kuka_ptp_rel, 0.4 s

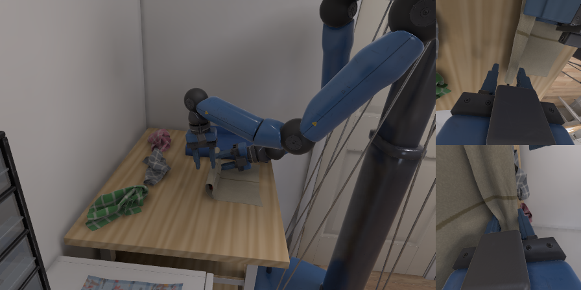R joints -35 -23 96 -78 -38 2, 444 -126 42, 94 -8 -34, 34 -4 94, 40. L joints -28 24 79 4 -113 -66, 486 -13 96, -17 2 -98, -98 9 17, 42. Torso joints 780. Base. Camera 480 828 583, -3 -90 -44, -100 0 6

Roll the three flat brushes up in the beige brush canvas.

R: GRIP(37.6)
L: PTP_REL {A1 -0.05, A2 0.29, A3 -2.31, A4 0.46, A5 0.24, A6 0.12}
L: GRIP(44.8)
